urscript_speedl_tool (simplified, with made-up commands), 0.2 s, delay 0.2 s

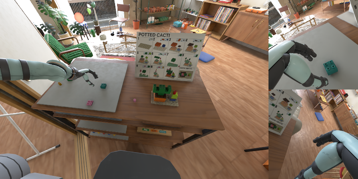R 411 120 253, -4 100 -7, 53 8 85, 81, tips 13 -10 103, 18 89 104, 3 90 105. L -254 408 404, 39 92 -1, -3 0 -100, 52, tips 13 -7 105, 20 -72 105, 5 -72 105. Base. Head 7 43. Camera 497, -1 78 63, 100 2 0

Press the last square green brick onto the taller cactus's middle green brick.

right: speedl(in_tool([0.002, -0.001, 0.000, 0.00, 0.00, 0.00]), a=5)
right: rq_move(0)
right: set_thumb([0.000, 0.000, 0.000])
right: set_index([0.000, 0.000, 0.000])
right: set_middle([0.000, 0.000, 0.000])
left: speedl(in_tool([-0.220, -0.089, -0.060, 0.01, -0.36, -0.07]), a=5)
left: rq_move(85)
left: set_thumb([0.000, 0.000, 0.000])
left: set_index([0.000, 0.000, 0.000])
left: set_middle([0.000, 0.000, 0.000])
set_base([0.000, 0.000, 0.00])
set_head([0.00, 0.00])
